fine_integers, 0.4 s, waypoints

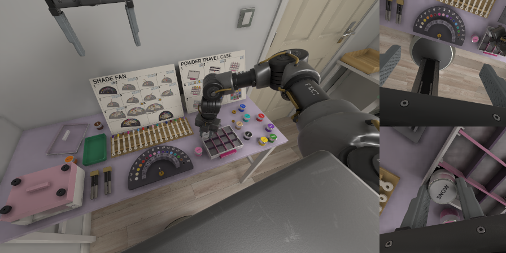R 486 -284 54, 0 0 -100, -73 -68 0, 37. L 514 -8 529, 0 0 -100, 0 -100 0, 110. Base. Camera 120 -31 674, 57 -25 -78, -41 -91 0
48607,-28429,5380,-28810,12495,39,3712,51385,-834,52947,-31406,-2,13,11000,0,0,0

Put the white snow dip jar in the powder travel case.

48615,-28453,4655,-28800,12507,8,2828,51350,-788,52962,-31411,-3,7,11000,11,-2,2
